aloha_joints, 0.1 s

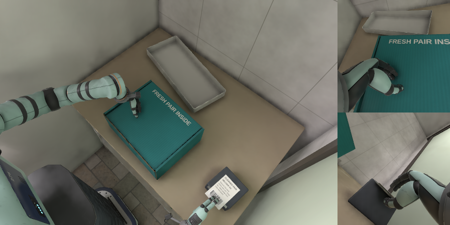R joints -4 18 2 96 24 13 -13, 502 -344 77, 88 -4 -47, 47 -2 88, 30, tips 13 18 104, 18 61 105, 4 61 105. L joints 48 28 -29 98 87 -129 144, 511 102 147, -14 -53 -84, -65 -59 48, 24, tips 13 -21 105, 18 -58 105, 3 -57 105. Torso joints 284. Base. Camera 292 -330 990, 33 36 -87, 75 -66 1
[0.837, 0.487, -0.510, 1.715, 1.511, -2.257, 2.514, 0.30, 0.013, -0.021, 0.105, 0.018, -0.058, 0.105, 0.003, -0.057, 0.105, -0.075, 0.310, 0.030, 1.684, 0.417, 0.231, -0.220, 0.37, 0.013, 0.018, 0.104, 0.018, 0.061, 0.105, 0.004, 0.061, 0.105, 0.284, 0.000, 0.000, 0.000]

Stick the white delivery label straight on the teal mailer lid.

[0.832, 0.484, -0.508, 1.711, 1.505, -2.249, 2.507, 0.35, 0.012, -0.021, 0.105, 0.018, -0.058, 0.105, 0.002, -0.067, 0.108, -0.033, 0.311, 0.034, 1.646, 0.418, 0.221, -0.218, 0.37, 0.013, 0.019, 0.104, 0.018, 0.061, 0.105, 0.004, 0.060, 0.105, 0.284, 0.000, 0.000, 0.000]
